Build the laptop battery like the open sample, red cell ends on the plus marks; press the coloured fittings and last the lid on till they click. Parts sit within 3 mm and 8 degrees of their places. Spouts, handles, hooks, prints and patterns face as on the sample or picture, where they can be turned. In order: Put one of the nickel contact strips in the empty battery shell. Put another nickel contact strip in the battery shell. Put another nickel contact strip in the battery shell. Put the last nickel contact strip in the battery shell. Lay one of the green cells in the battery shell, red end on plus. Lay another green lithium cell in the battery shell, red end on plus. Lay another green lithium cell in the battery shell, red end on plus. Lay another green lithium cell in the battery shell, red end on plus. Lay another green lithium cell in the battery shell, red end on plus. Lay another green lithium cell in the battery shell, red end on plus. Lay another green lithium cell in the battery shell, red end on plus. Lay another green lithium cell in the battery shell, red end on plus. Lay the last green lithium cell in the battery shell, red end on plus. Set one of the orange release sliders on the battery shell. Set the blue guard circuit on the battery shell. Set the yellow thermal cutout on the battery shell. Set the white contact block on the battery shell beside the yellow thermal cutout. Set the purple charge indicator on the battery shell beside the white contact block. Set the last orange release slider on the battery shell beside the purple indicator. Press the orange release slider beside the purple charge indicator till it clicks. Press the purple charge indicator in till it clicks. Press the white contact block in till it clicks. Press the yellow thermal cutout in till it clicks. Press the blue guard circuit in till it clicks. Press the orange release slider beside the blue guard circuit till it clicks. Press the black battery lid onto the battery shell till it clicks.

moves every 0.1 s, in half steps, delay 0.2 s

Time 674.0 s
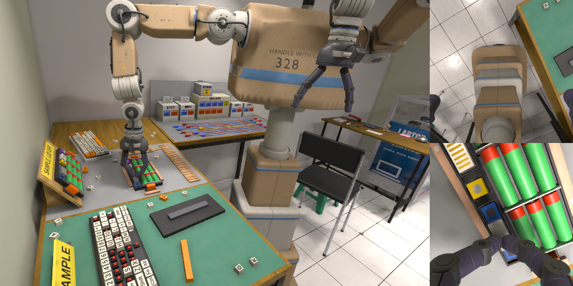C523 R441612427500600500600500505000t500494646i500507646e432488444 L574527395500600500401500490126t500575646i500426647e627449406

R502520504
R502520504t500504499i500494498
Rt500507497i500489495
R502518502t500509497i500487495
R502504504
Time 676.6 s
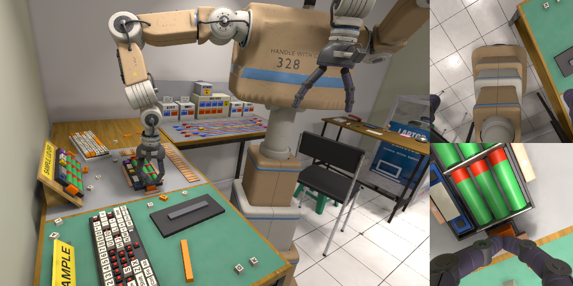C523 R457613418499600500600501505000t500495645i500507645e434497441 L575527395500600500401500490126t500575646i500426647e626450406

R504472502
R504478502
hold
hold
hold
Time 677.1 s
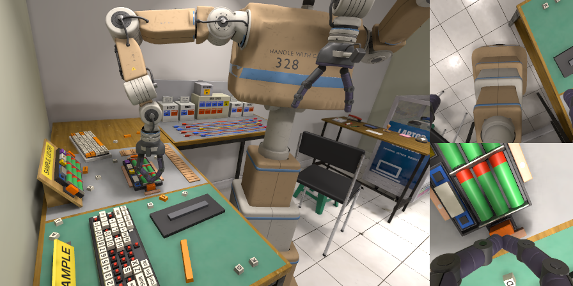C523 R457609418500600500600500506000t500495646i500506646e433494441 L574527395500600500401500490126t500575646i500426647e627449406

hold
R517492493500504500500t500505497i500492496
R535488479500510500500t500499499i500498498
R557490460500532500500t500489500i500509500
R574494446500554500500t500483500i500517500
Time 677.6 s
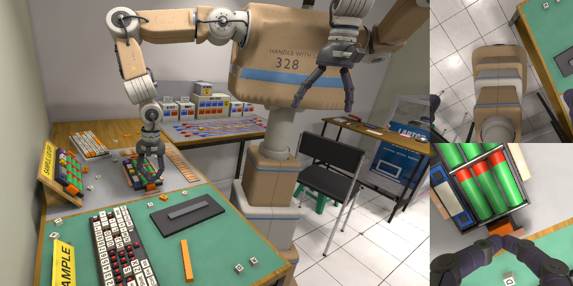C523 R458609418500600500600500504000t500494646i500506647e433494441 L574527395500600500401500490126t500575646i500426647e626449406

R586496439500570502500t500485501i500516501e530568448
R588496439500578502500e541568437
R586496439500580500500
R584498441500576500500
R573504452500562500500t500501500i500499500
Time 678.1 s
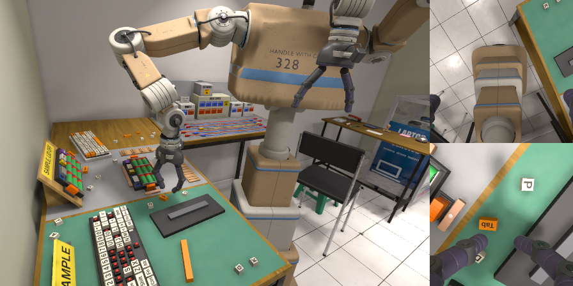C523 R477608403500600500590500457028t500477646i500522647e440509430 L574527395500600500401500490126t500575646i500426647e626450406

R554506466500542500500i500499500
R529504482500524500500e524512474
hold
hold
hold
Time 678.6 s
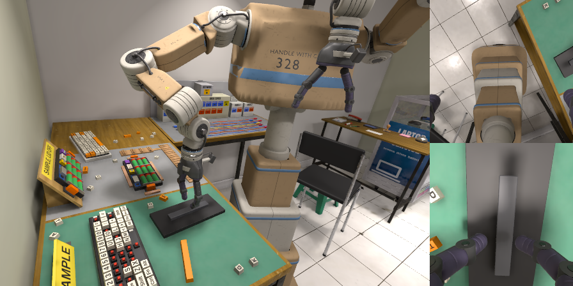C523 R492609392500600500560500420028t500477646i500522647e451519418 L574527395500600500401500490126t500575646i500426647e626449406

hold
hold
R506510500
R508522499
R506526502
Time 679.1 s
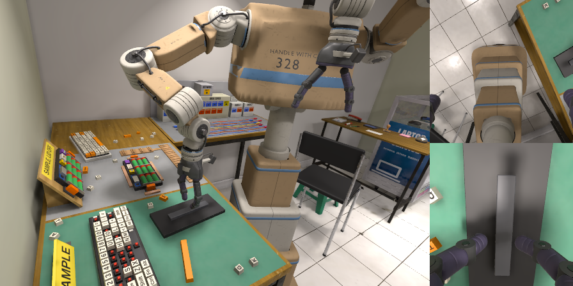C523 R492609392500600500560500420028t500477646i500522647e451519418 L574527395500600500401500490126t500575646i500426647e626449406

R502522502498500502500
R502512502
hold
hold
hold
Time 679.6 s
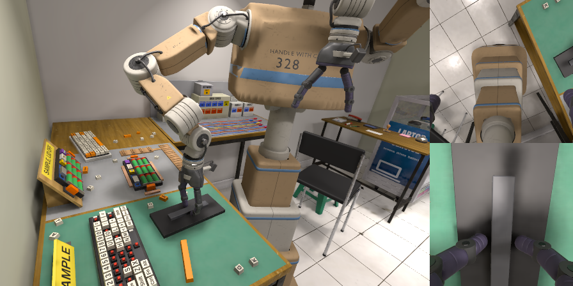C523 R493615391500600500560500420028t500477646i500522647e453522418 L574527395500600500401500490126t500575646i500426647e626449406

Rt500506500i500495500
hold
Rt500506500i500495500
Rt500501500i500495500
Rt500502499i500498499
Rt500511496i500485494
Rt500521491i500472486
Rt500526487i500464480
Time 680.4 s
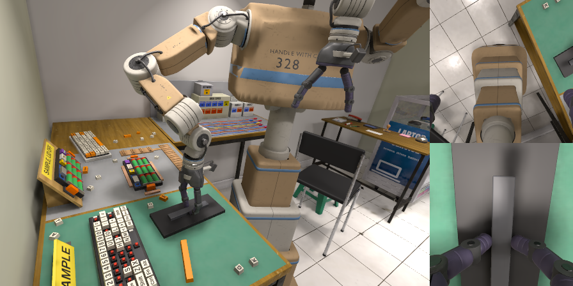C523 R493615391500600500560500420018t500482646i500517647e453522418 L574527395500600500401500490126t500575646i500426647e626449406

R502494502i500465480
R502490502t500525487i500464479
R500478502
R500462504
R485456519500492500500
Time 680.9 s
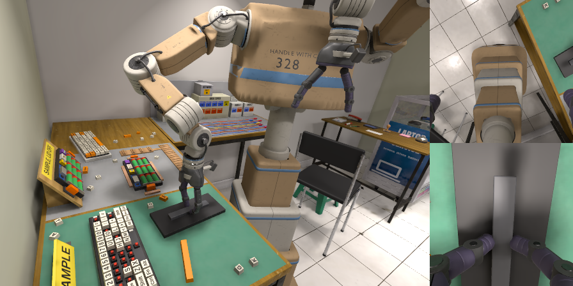C523 R493614391500600500560500420014t500485646i500516646e453522418 L574527395500600500401500490126t500575646i500426647e626449406

R457462545500482500500
R435474569500466500500
R428486578502446500500
R426494580502432500500
R424496578500428500500
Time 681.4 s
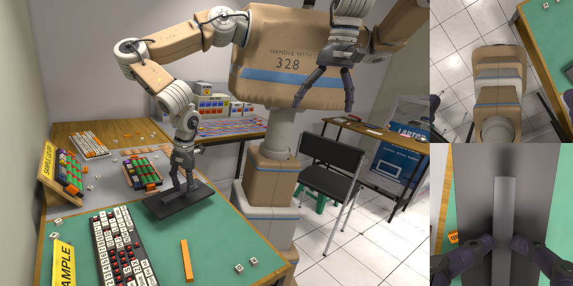C523 R483606402500600499573500432014t500485646i500516646e444514425 L574527395500600500401500490126t500575646i500426647e626449406

R426496576500428500500
R426496578500426500500
R424496580500426500500
R424496578498426500500
R426496576498428500500
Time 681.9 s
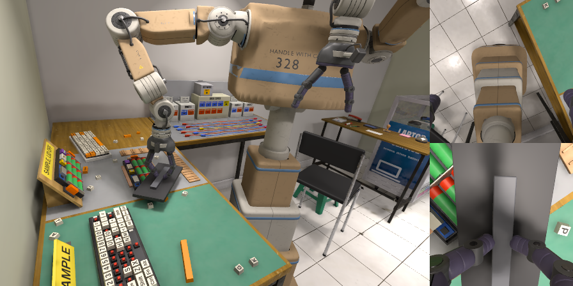C523 R461606425500600500600500499014t500485646i500516646e433491443 L574527395500600500401500490126t500575646i500426647e627450406

R424496578500432500500
R435502567500446500500
R450510552498464500500
R472512530498484500500
R491506513
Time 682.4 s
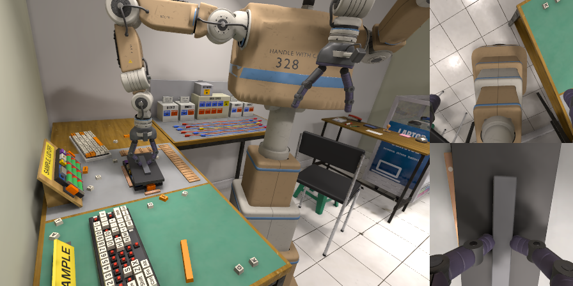C523 R443607441500600500588500548014t500485646i500516646e432481446 L574527395500600500401500490126t500575646i500426647e627450406

hold
R502496502500500502500
hold
hold
R502502502
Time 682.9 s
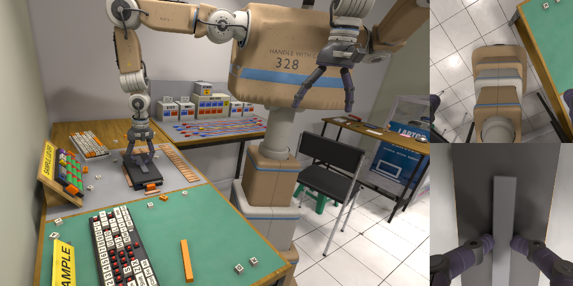C523 R441609444500600499586500551014t500485646i500516646e432482446 L574527395500600500401500490126t500575646i500426647e627450406

R502506502
R502508502500498500500
R502506502
R502504502
R500504502
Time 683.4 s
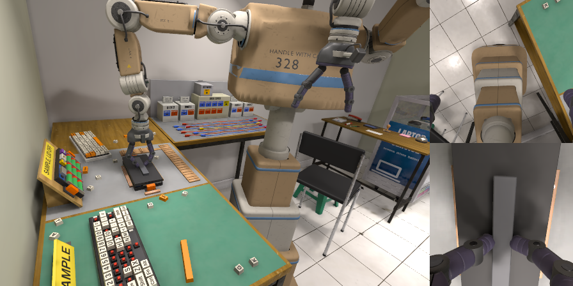C523 R441611444500600499586500552014t500485646i500516646e432484446 L574527395500600500401500490126t500575646i500426647e627450406

hold
hold
hold
R502504504
R502510504
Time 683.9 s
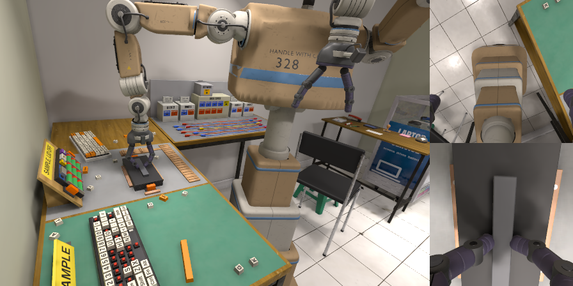C523 R441612444500600500585500552014t500485646i500516646e432485446 L574527395500600500401500490126t500575646i500426647e627450406

R502516502
R502522502
hold
hold
R502520502
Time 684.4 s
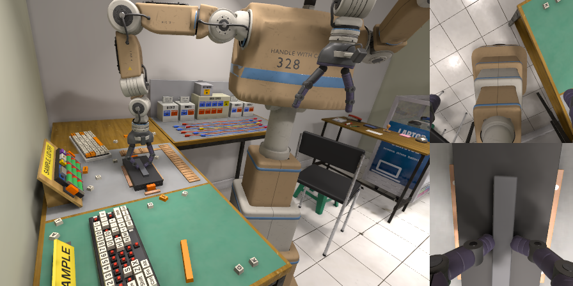C523 R441612444499600499585501552014t500486645i500517645e432486446 L575527395500600500401500490126t500575646i500426647e626450406

hold
hold
R502510504
R502502504
R502498504
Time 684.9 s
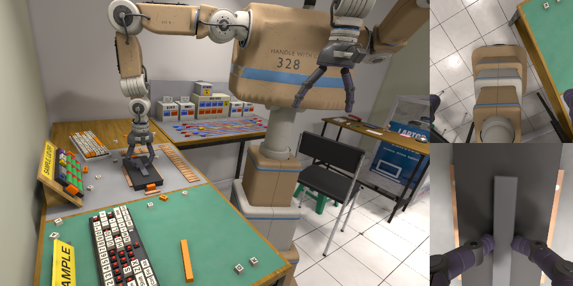C523 R441612444499600499585501552014t500486645i500517645e432487446 L575527395500600500401500490126t500575646i500426647e626450406

R502494504
R502492502
hold
R504494502
hold
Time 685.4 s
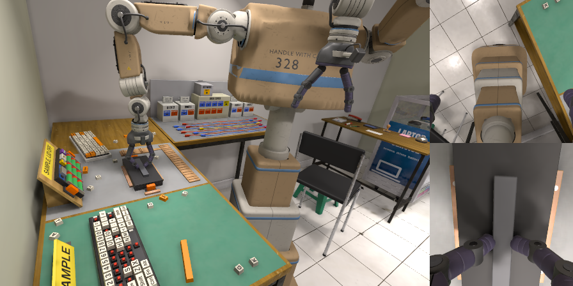C523 R441612444500600500585500552014t500485645i500517646e432486446 L574527395500600500401500490126t500575646i500426647e626450406

hold
Rt500514494i500479491
Rt500501500i500498500
Rt500498500i500502500
Rt500497500i500504500
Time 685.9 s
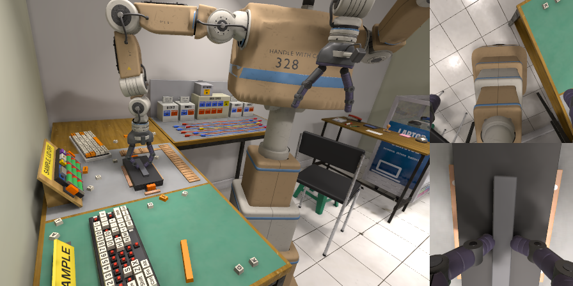C523 R441612444500600499585500552015t500485645i500517646e432486446 L574527395500600500401500490126t500575646i500426647e627450406

Rt500492500i500507500
Rt500491500i500508500
Ri500505500
hold
R502488502
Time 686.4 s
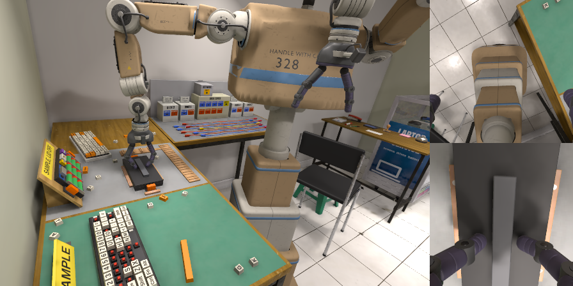C523 R441612444500600500585500552033t500475646i500525646e432485446 L574527395500600500401500490126t500575646i500426647e627450406

R502470502
R500444502
R502418502
R502410502e511414513
R502420504
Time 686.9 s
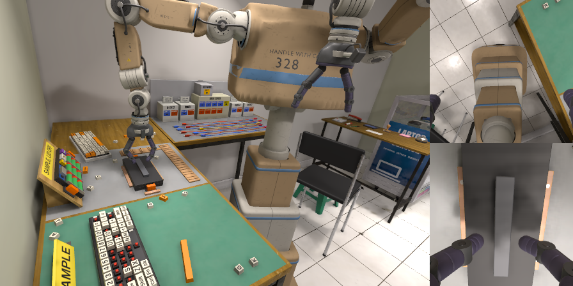C523 R441601444500600499585501552036t500473646i500526646e432475446 L574527395500600500401500490126t500575646i500426647e627450406

R502444502
R502472502
hold
hold
hold
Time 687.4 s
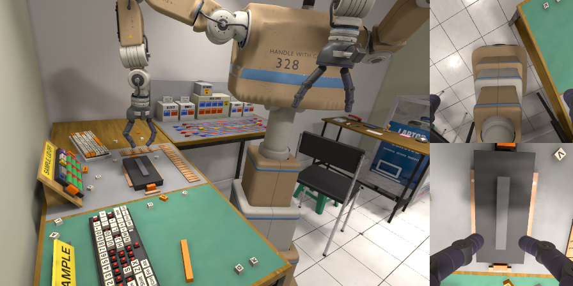C523 R441589444500600499585501552036t500473646i500526646e435463448 L574527395500600500401500490126t500575646i500426647e626450406

R502496504
hold
hold
hold
hold
hold
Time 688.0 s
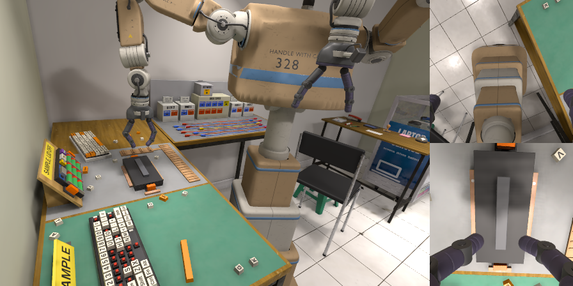C523 R441589444500600499585500552036t500473646i500526646e435463449 L574527395500600500401500490126t500575646i500426647e627450406

hold
hold
hold
hold
hold
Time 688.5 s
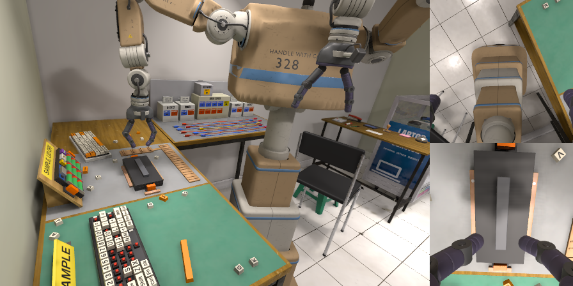C523 R441589444500600500585500552036t500473646i500526646e435463448 L574527395500600500401500490126t500575646i500426647e627450406

done
